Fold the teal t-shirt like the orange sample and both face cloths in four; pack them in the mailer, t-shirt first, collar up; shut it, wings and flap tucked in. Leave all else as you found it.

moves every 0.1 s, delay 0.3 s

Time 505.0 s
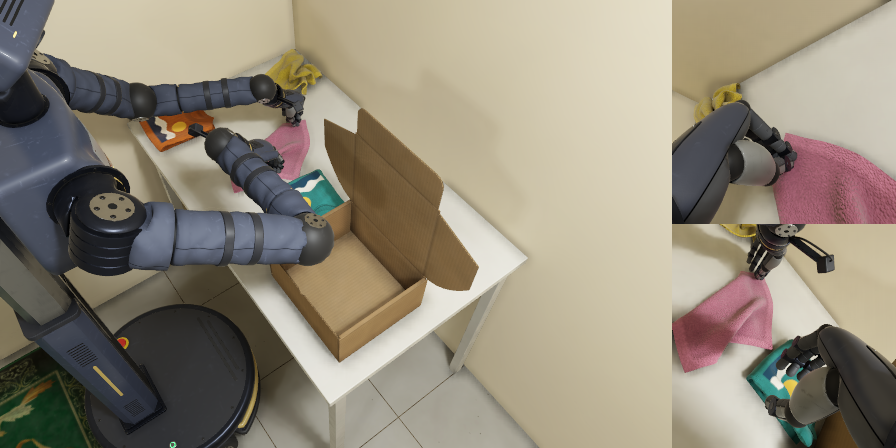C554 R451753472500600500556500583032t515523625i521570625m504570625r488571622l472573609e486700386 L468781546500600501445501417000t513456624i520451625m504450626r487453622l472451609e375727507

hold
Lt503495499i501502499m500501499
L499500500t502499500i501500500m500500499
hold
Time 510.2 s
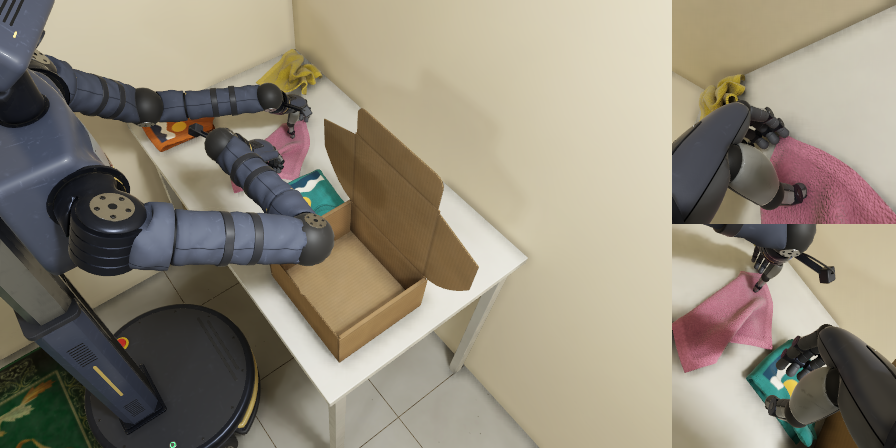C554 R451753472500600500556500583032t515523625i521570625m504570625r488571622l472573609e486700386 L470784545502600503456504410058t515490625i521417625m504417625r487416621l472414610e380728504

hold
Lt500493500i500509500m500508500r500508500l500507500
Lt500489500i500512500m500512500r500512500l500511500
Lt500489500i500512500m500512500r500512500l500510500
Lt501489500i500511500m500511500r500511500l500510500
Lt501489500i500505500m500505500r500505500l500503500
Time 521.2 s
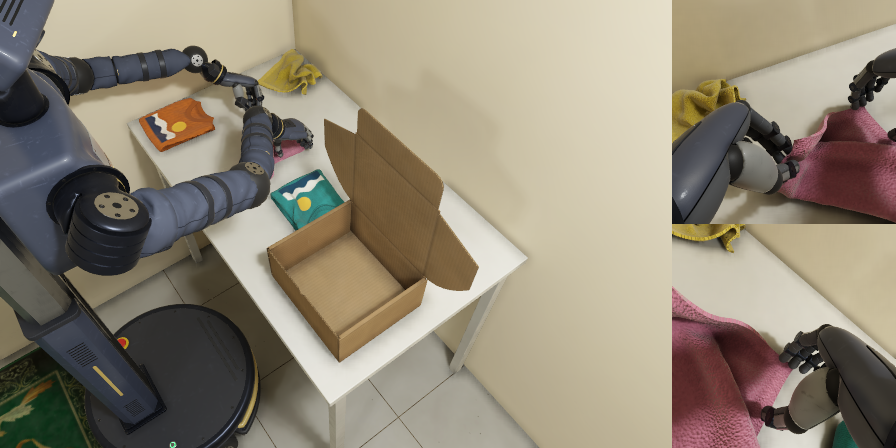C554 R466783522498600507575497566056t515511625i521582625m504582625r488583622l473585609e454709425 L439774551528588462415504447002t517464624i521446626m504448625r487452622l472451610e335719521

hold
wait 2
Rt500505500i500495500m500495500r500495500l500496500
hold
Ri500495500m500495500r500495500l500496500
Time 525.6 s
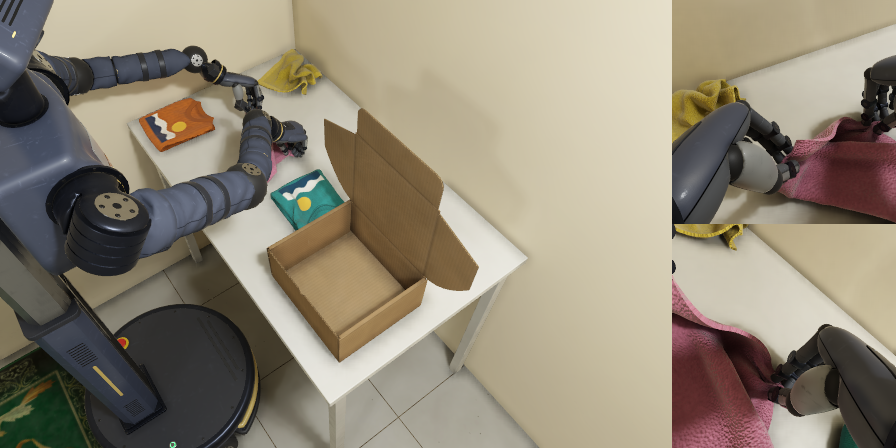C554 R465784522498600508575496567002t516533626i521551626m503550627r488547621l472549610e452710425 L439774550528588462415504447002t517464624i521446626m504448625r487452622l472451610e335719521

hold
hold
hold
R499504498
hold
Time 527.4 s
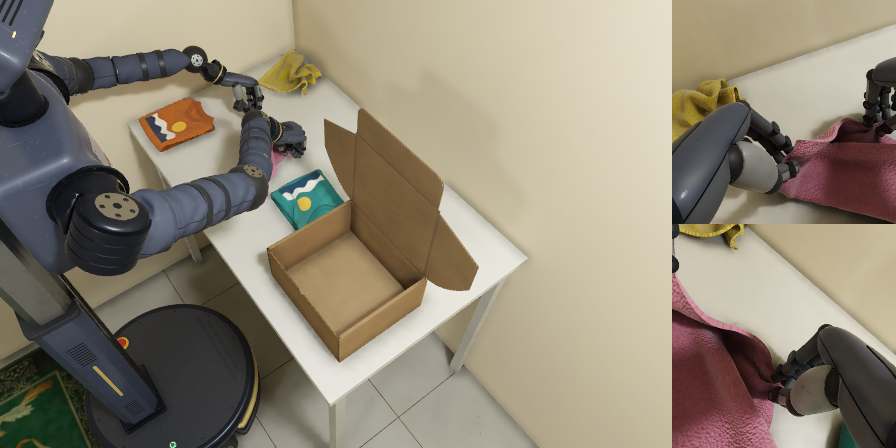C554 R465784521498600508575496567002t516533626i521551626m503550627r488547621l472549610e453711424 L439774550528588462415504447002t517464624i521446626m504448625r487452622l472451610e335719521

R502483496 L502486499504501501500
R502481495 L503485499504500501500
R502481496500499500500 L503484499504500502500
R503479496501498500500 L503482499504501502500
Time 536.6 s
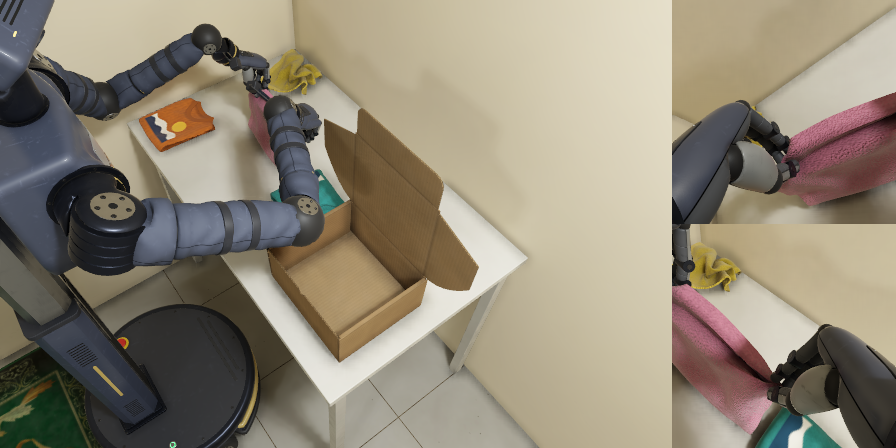C554 R471751504479596518565500576002t516533626i521552626m503549626r488547621l472549610e482702397 L445750542506600494419501442001t517463624i521446626m504448625r487453622l472451610e351730511

R482516488e498509492 L481518488
R482514487 L482515488
R483511488 L482513488
R483508488 L482509488
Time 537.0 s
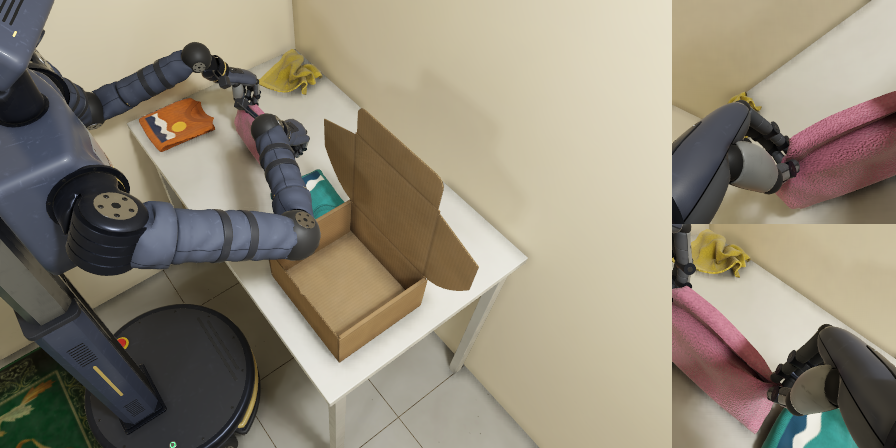C554 R464759500479596518565500576002t516533626i521552626m503549626r488547621l472549610e480708393 L438758538506600494419501442001t517463624i521446626m504448625r487453622l472451610e342734506

R483505488 L483506489
R483504488500499500500 L483505489
R484504488 L483505488
R484504488 L483504488
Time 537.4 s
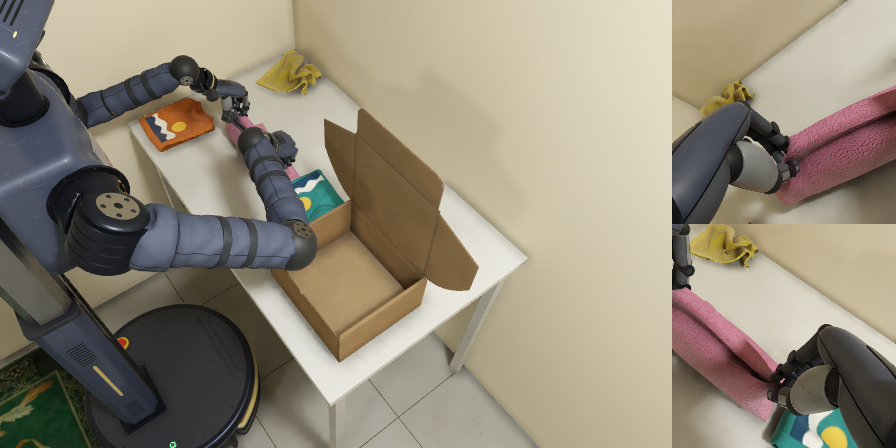C554 R456764494479596518565500576002t516533626i521552626m503549626r488547621l472549610e478712390 L430764532506600494419501442001t517463624i521446626m504448625r487453622l472451610e332735502

R484503488e498504495 L483503488
R484502488e499503495 L483503488
R483502488e498505495 L483503488
R484502488e497506495 L484502488
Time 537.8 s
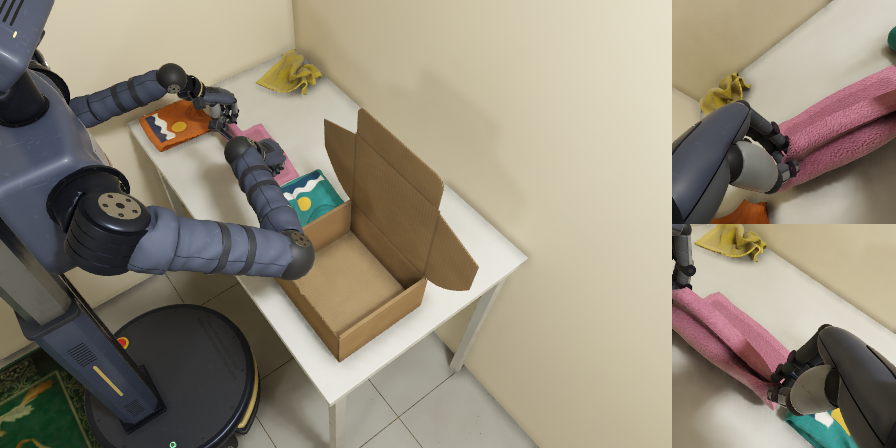C554 R449766488479596518565500576002t516533626i521552626m503549626r488547621l472549610e477715387 L422766527506600494419501442001t517463624i521446626m504448625r487453622l472451610e324735499

R485501489e497506496 L484501489
R485502489e497505496 L485501489
R486501489 L485501489
R487501490 L486501490
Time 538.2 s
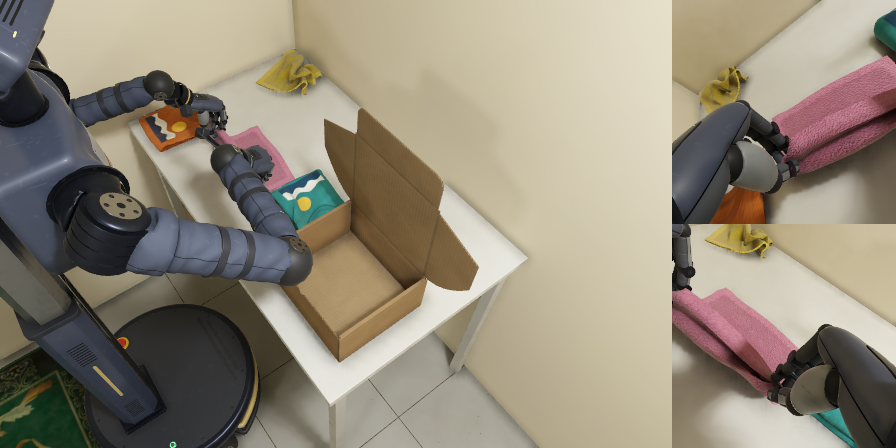C554 R442767483479596518565500576002t516533626i521552626m503549626r488547621l472549610e476717385 L415767521506600494419501442001t517463624i521446626m504448625r487453622l472451610e316734495

R487501491 L487501491
R488500491 L488501492
R490499493 L490501493
R494500496 L494500496
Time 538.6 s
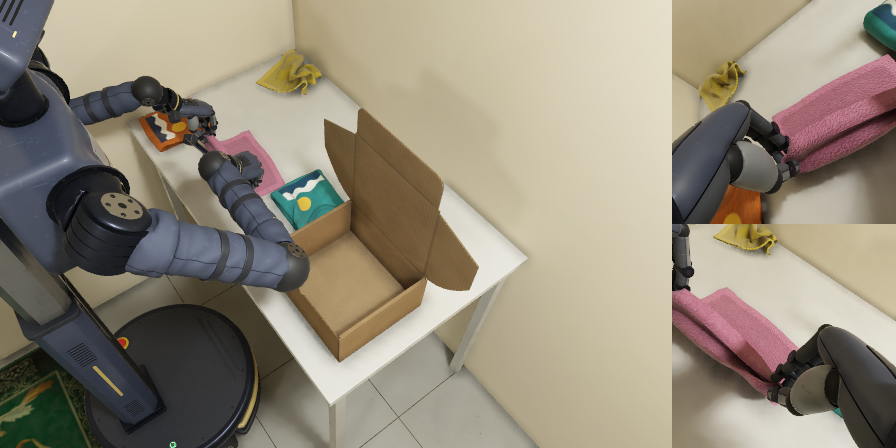C554 R436767479479596518565500576002t516533626i521552626m503549626r488547621l472549610e475720383 L409767517506600494419501442001t517463624i521446626m504448625r487453622l472451610e309732491

R498500498
L500500500
hold
hold
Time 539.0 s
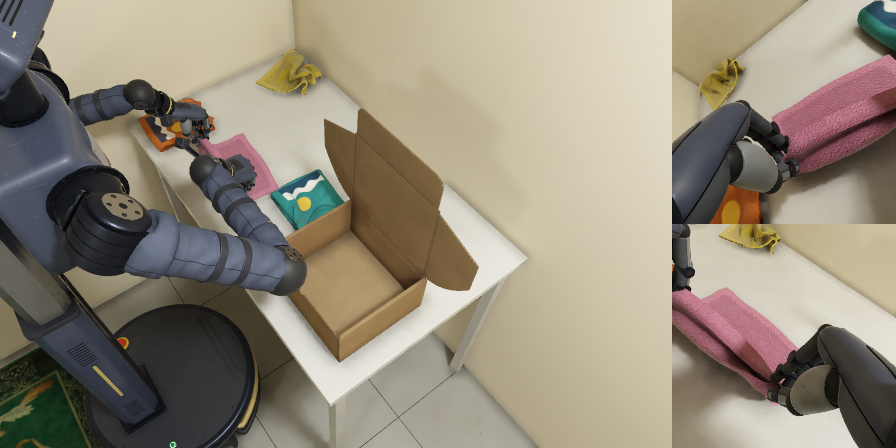C554 R432767476479596518565500576002t516533626i521552626m503549626r488547621l472549610e473721382 L405767514506600494419501442001t517463624i521446626m504448625r487453622l472451610e304730488

hold
R502501501499500500500 L503500502
R504502503498501500500 L507501505499500501500
R505503504498501500500 L509502506
R506504504497501499500 L510502507499500502500
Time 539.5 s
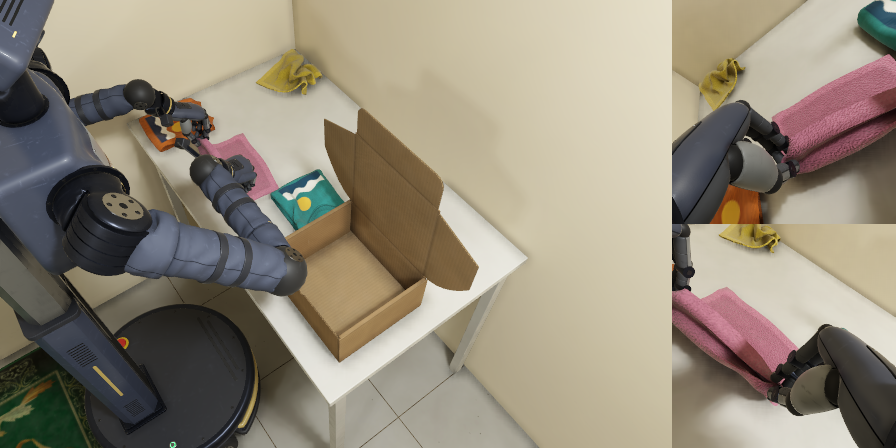C554 R432767476479596518565500576002t516533626i521552626m503549626r488547621l472549610e473721382 L405767514506600493419501442001t517463624i521446626m504448625r487453622l472451610e304730488

R506504504497501499500 L511503507
R506504505497501499500 L512503507499500501500
R507506505497501499500 L512504507499500502500
R507506505496501500500e501496508 L512505508499500502500
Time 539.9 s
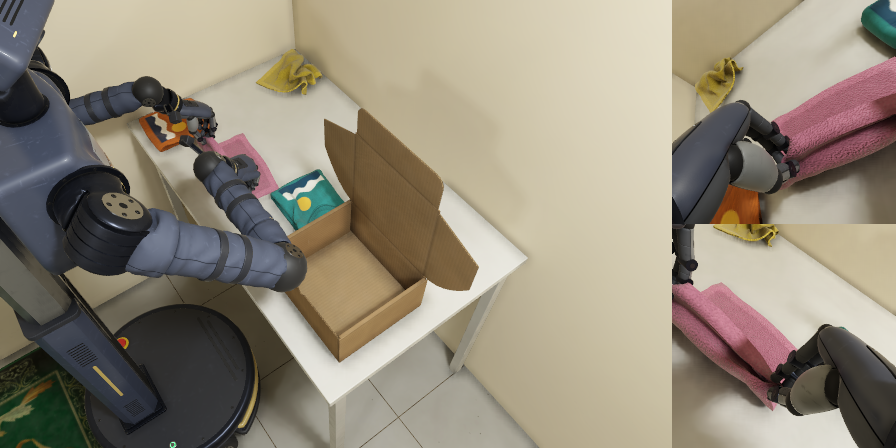C554 R434769478480597514566503575002t516533626i521552626m503549626r488547621l472549610e473721384 L410768517504600492419498442001t517463624i521446626m504448625r487453622l472451610e309732491

R507507504496502500500e501496508 L512506508499500502500
R506507504497501500500 L512507507499500502500
R506508503497501500500 L511507507498500502500
R506508503496501500500 L511508506498500502500
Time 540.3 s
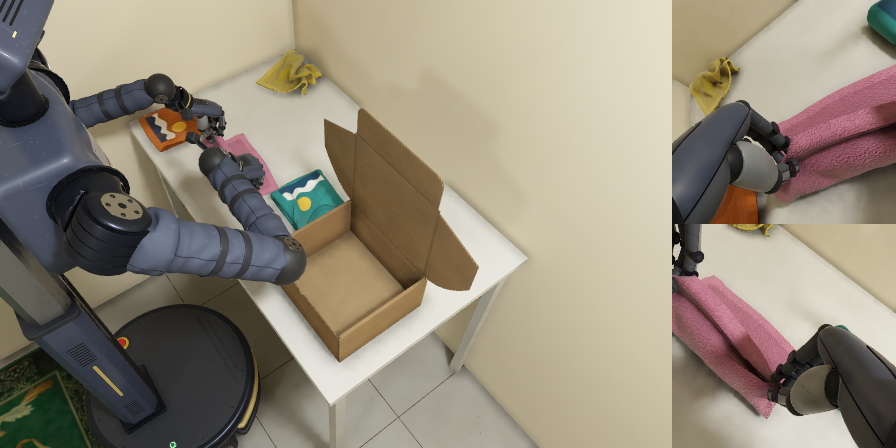C554 R437771480481598510567505574002t516533626i521552626m503549626r488547621l472549610e473720387 L414770520501600490419496442001t517464624i521446626m504448625r487453622l472451610e316734494

R505508503496501500500 L510509506499500502500
R505508503497501500500 L509510506499500502500
R505508503497501500500 L508510505499500502500
R504508502 L508509504499500501500
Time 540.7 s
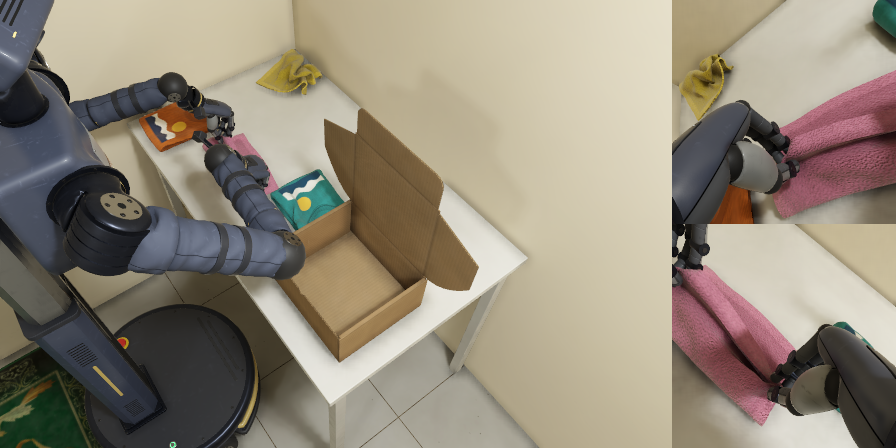C554 R440775481481598505568510572002t516533626i521552626m503549626r488547621l472549610e472720390 L420774523498599488419491442001t517464624i521446626m504448625r487453622l472451610e322736497

R503507501498500500500 L506509504499500501500
R502506501498500500500 L505507503499500501500
L503504502
hold
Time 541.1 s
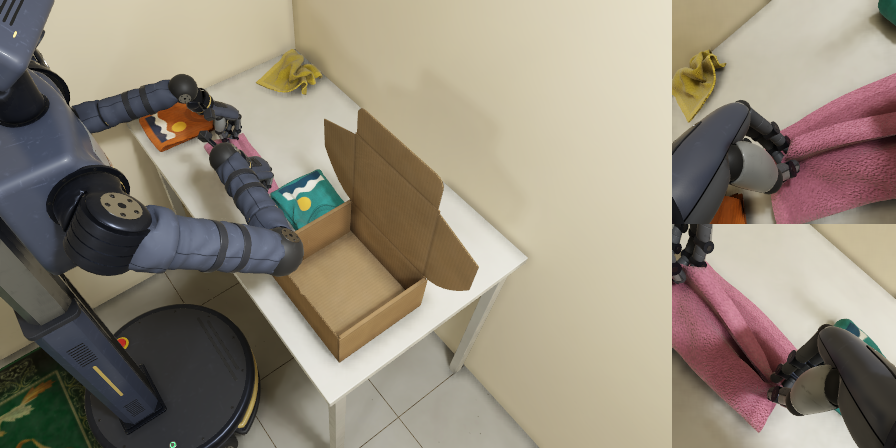C554 R442779483481598501569513571002t516533626i521552626m503549626r488547621l472549610e471720392 L423778525495599486419488442001t517464624i521446626m504448625r487453622l472451610e328737498

hold
hold
Rt500515495i500495498m501497498r499503501l499503500 L500499500t499493498i500504499m500499500r500496501l499497501
R501498500t499502498i500508501m500511500r500509501l498513502 L500498501t498506500i501490501m499486502r499485502l497487502
Rt499487499i500521501m500524500r499527502l499525501 L500497501t498521500i500476500m500473501r499470501l498473502
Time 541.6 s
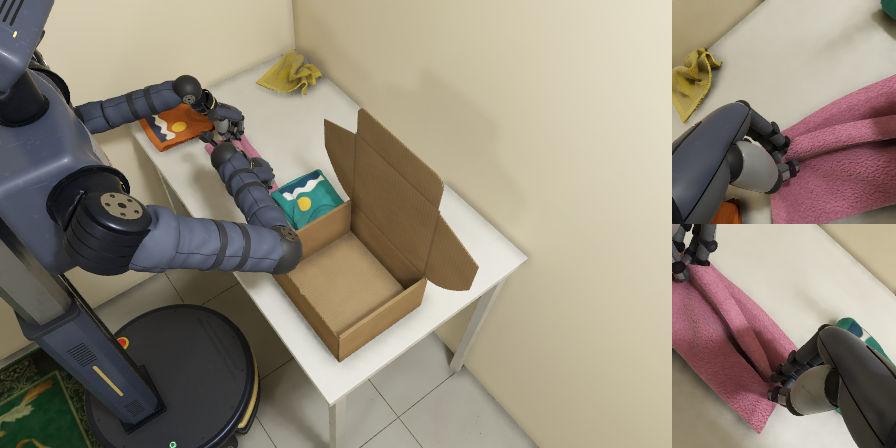C554 R442780483481598500569514571002t516533626i521552626m503549626r488547621l472549610e471720393 L424780526495599485419487442001t517464624i521446626m504448625r487453622l472451610e330737498

R501497500t499481499i500525500m500526499r500527501l501526500 L500497501t498526500i500472499m500471500r500469500l501469499
R500497500t499481500i500523498r501519499 L501497500t499522500i500479499r501481499
R500497501t500490499i500513498m501510499r501509498l502509499 Lt500511500m500491499r501490498l502489498
R500497501i500505499r500505499l501505499 L500498500r501494499l501494499
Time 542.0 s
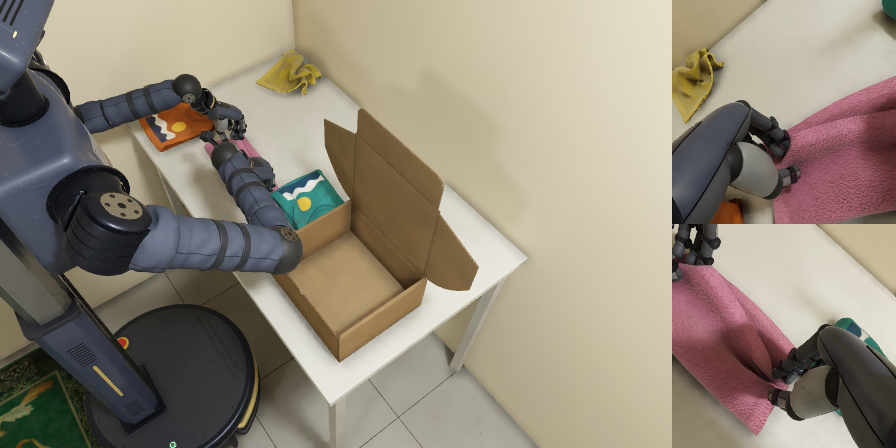C554 R442779483481598500569514571020t515528625i521562628m503565626r487564623l470567611e471720393 L424779526495599485419487442029t515475625i521431626m504430626r486433624l469432612e330737498

Rm500502500 L500498500
R500498500r500502500 L501497500
R501497500 L501497500
R501497500
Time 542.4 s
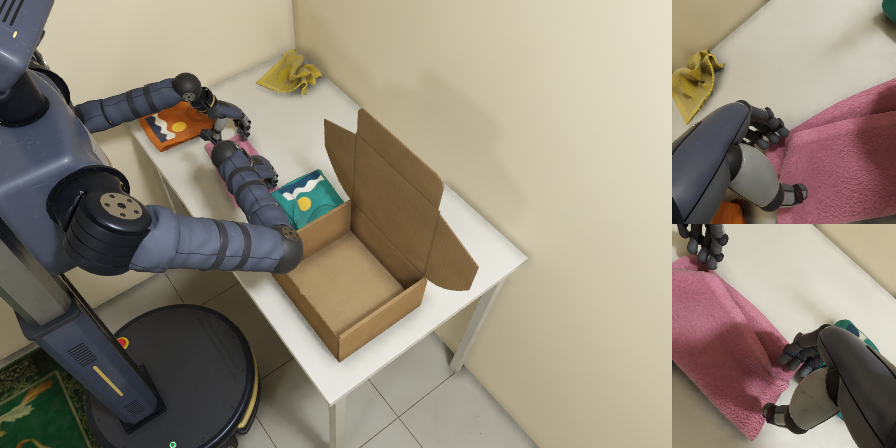C554 R442778483481598500569514571050t515514624i521579625m504579625r487579622l473581610e471720393 L424778526495599485419487442060t515491625i521416625m504416625r488416622l472414610e330737499

R500498500 L500498500
R500498500 L500497500
R500497500 L501496500
R501496499 L500493500501502500500
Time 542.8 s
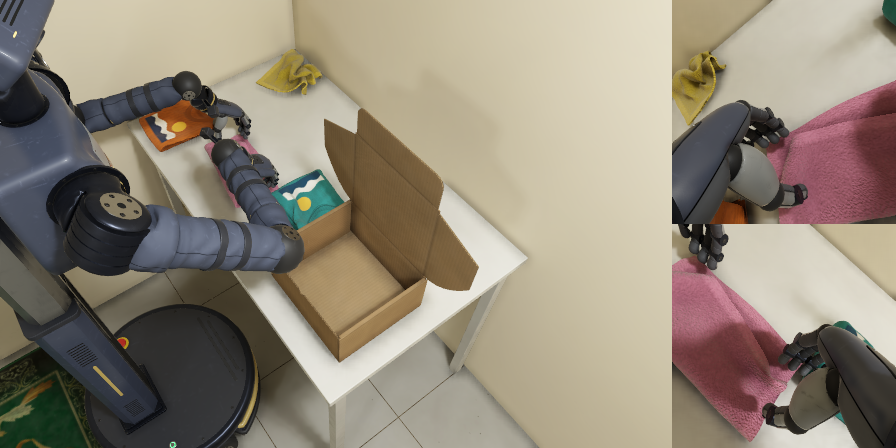C554 R443777483481598500569514571050t515514624i521579625m504579625r488580622l473582609e472719393 L425777526495599485419487442060t515491625i521416625m504416625r488415622l472413609e330737499

R501495499 L500489501502505499500
R501493498 L500486501502507499500
R501492498501499500500 L500484501502507499500
R502492498501499499500e506494498 L500484501502508498500
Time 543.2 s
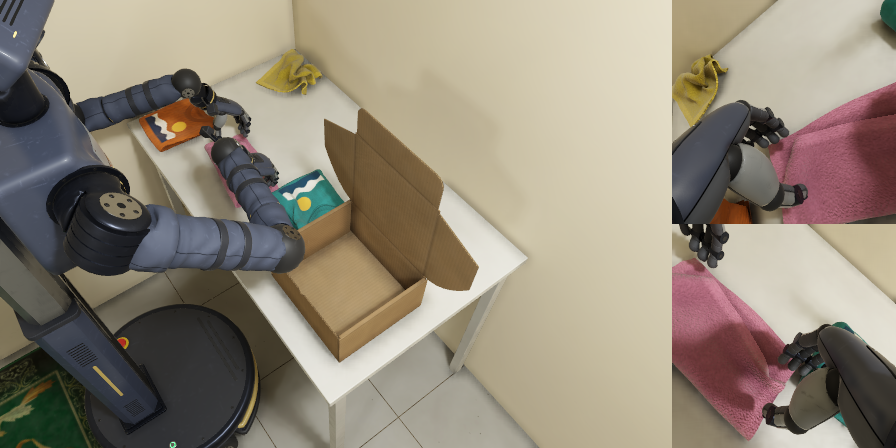C554 R443776483481598500569514571050t515514624i521579625m504579625r488580622l473582609e472719393 L425775526494599486418488444060t515491625i521416625m504416625r488415622l472413609e330736500

R502491497501499499500 L499485501503508498500
R502491497 L499488500503509499500
R502491496500499500500 L500491499502510499500
R503491496500499499500 L501493499501511498500
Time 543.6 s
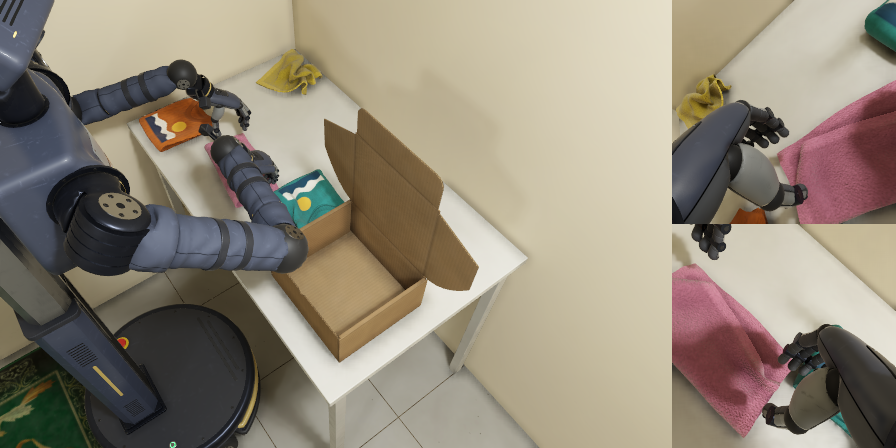C554 R444772482481598501568512572050t515514624i521579625m504579625r488580622l473582609e474717392 L425768527496599490412492453060t515491625i521416625m504416625r488415622l472413609e329734503

R503490495501499499500 L500494499501511499500
R503490495501499499500 L500495498501511499500
R502491494501498499500 L501495496500512499500
R502491493500498498500 L501495496500512499500
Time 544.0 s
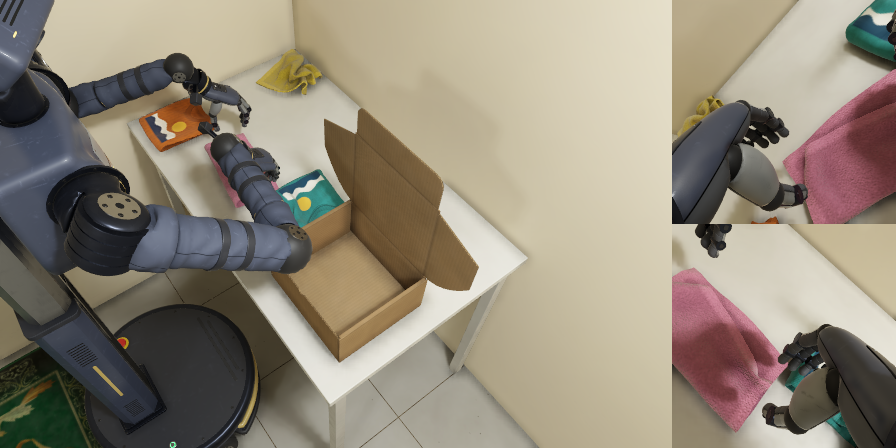C554 R445768481482598501568511573050t515514624i521579625m504579625r488580622l473582609e476715391 L425764527496600494406495467060t515491625i521416625m504416625r488415622l472413609e327731507

R503491493500498498500 L501495496501512499500
R504492493501498498500 L500495495501513499500
R504492492 L501496494501514499500
R504491490500498498500 L501496493501513499500
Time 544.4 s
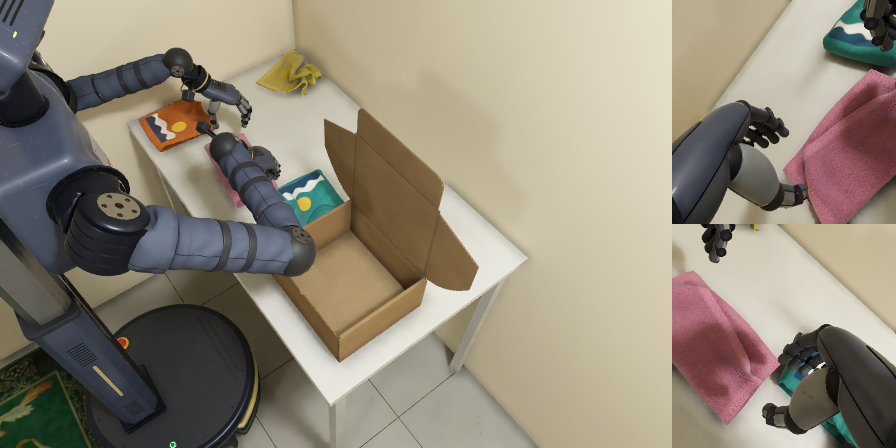C554 R446765478484599502566509574050t515514624i521579625m504579625r488580622l473582609e478714388 L425762526497600495402496482060t515491625i521416625m504416625r488415622l472413609e326728510

R505491490500498498500 L501496493500513499500
R505492490501498498500 L501497493500514499500
R505492490501498498500e507492490 L502498493501514499500
R505492489500498498500 L502498493501513498500
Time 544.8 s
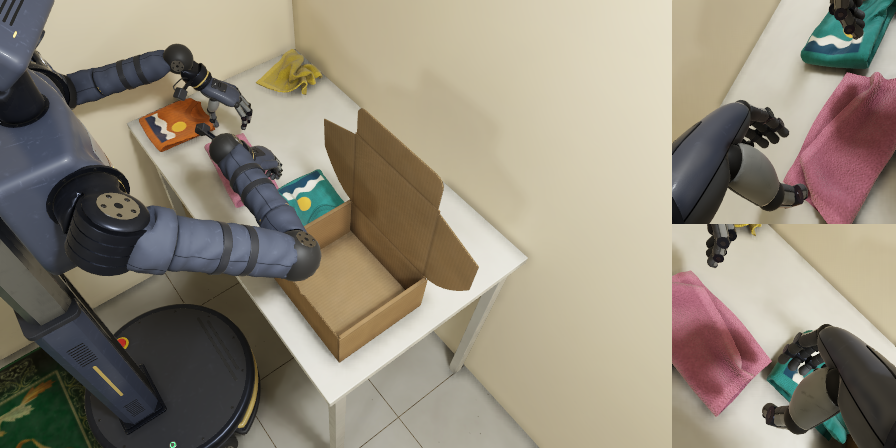C554 R448761475487599502564507576050t515514624i521579625m504579625r488580622l473582609e480712385 L425761523497600498400497502060t515491625i521416625m504416625r488415622l472413609e326725513

R505493489500498498500 L501498493501513498500
R505493489501498498500 L501499494501514499500
R505492490501498498500 L502499494501514499500
R505492490500499498500 L502500494500513499500
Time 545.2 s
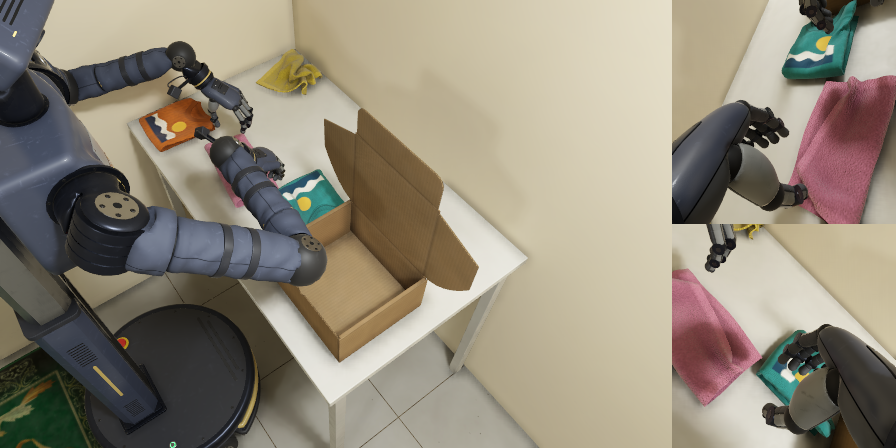C554 R450757470490599503562504578050t515514624i521579625m504579625r488580622l473582609e483709380 L426759520499600499403500525060t515491625i521416625m504416625r488415622l472413609e327723515

R505493490500499498500 L502500494500513500500
R505493490500498498500 L502500495500513500500
R505493491 L502500495500513500500
R505493491499498499500 L501501495500512500500
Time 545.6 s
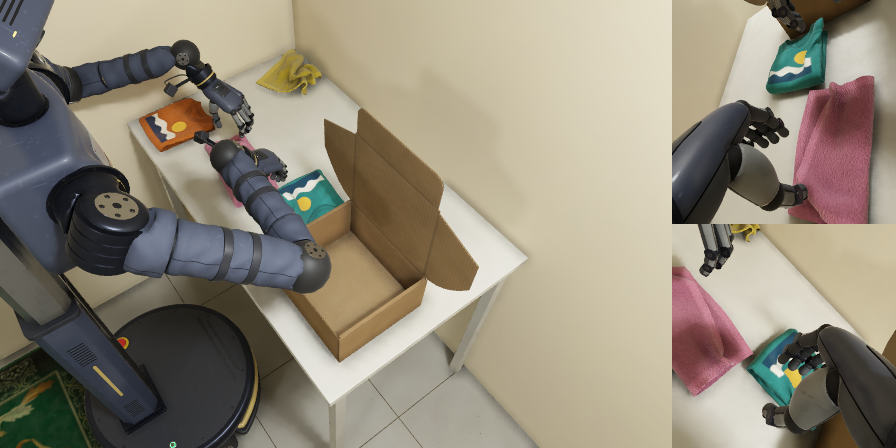C554 R452754466493600504560501580050t515514624i521579625m504579625r488580622l473582609e485707376 L427759518501600500409500542060t515491625i521416625m504416625r488415622l472413609e329722517

R504493491499498498500 L502501495500512500500
R504494491499498498500 L502502495500512500500
R504495492 L502501495500511500500
R505495492499499499500 L502501495500510500500
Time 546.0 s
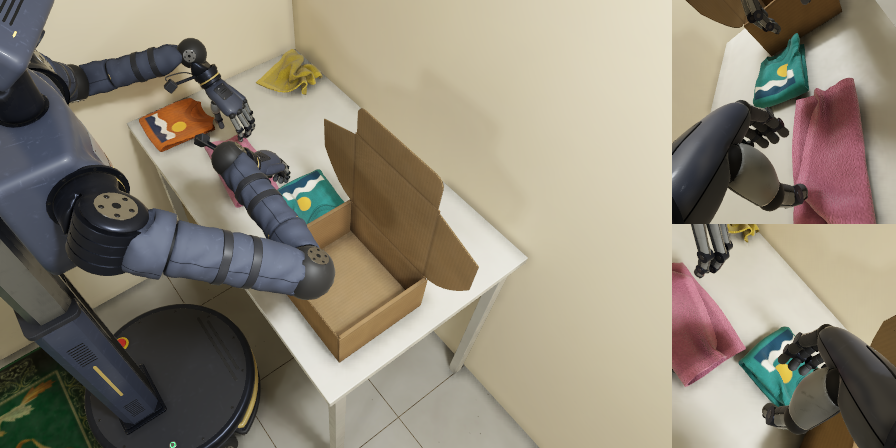C554 R455751462495600503558500581050t515514624i521579625m504579625r488580622l473582609e487705371 L428759515501600501419500559060t515491625i521416625m504416625r488415622l472413609e333722518

R505495492499499499500e504491494 L501502495500510501500
R504495493499498499500 L501502496500510500500
R504495494 L502502496500510500500
R503496494499499499500 L502502496500509500500
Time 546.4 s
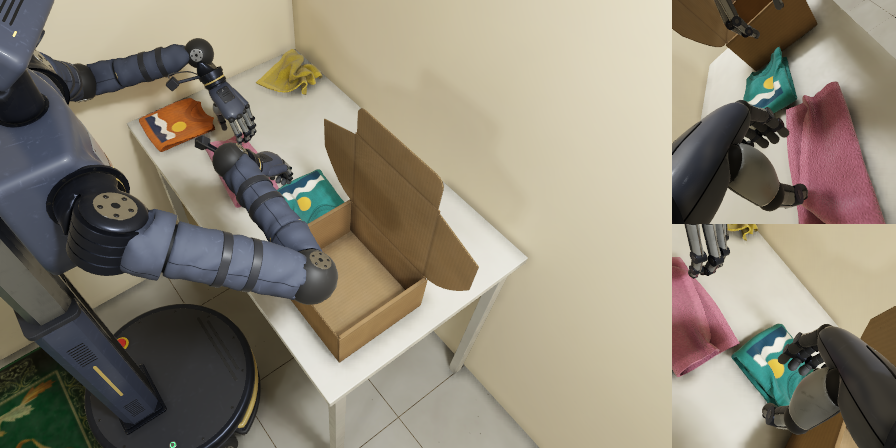C554 R457749458498600502556500583050t515514624i521579625m504579625r488580622l473582609e488702368 L429760513501600501430500572060t515491625i521416625m504416625r488415622l472413609e337722519

R503496494499499499500 L501502497500508500500
R503496494 L501502497500507500500
R503497495500499499500 L501501497500506500500
hold
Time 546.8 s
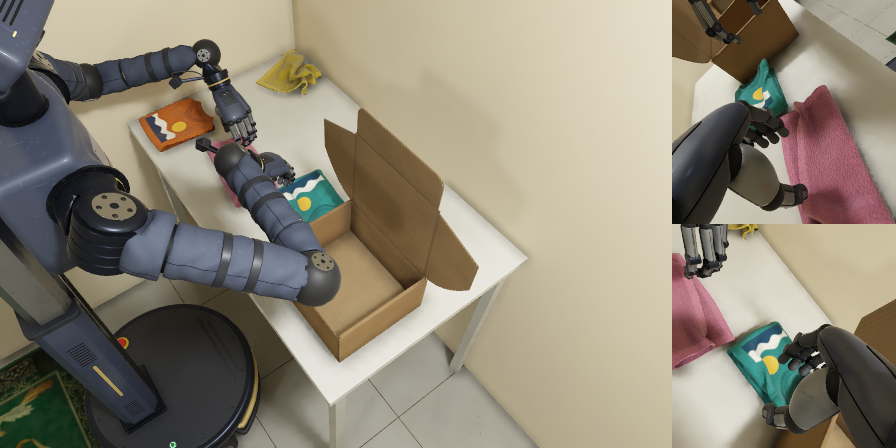C554 R458746455499600501554500584050t515514624i521579625m504579625r488580622l473582609e489699365 L429761511501600501443500582060t515491625i521416625m504416625r488415622l472413609e341722519

R500499499
hold
hold
L500505498
